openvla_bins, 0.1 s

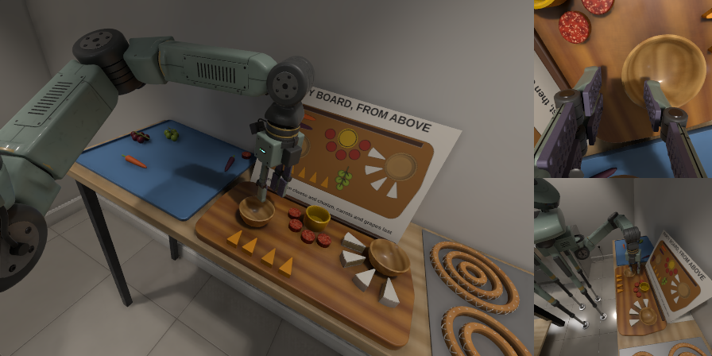R 8 28 549, -13 77 62, -76 32 -56, 38. Base. Camera 435, 16 -80 -58

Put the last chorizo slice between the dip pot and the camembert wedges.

115 118 138 130 124 124 78 128 128 128
